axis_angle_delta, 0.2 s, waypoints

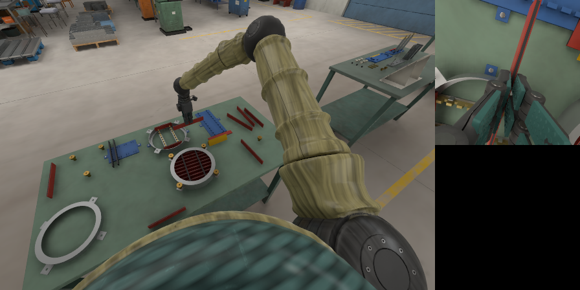R 897 -184 118, 0 0 -100, -100 -9 0, 5. Base. Camera 122 -33 776, 60 -27 -76, -41 -91 0

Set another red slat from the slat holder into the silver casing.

position: -1.3 5.2 0.0; rotation: 0.85 -0.30 0.44 0.2; gripper: 0.0
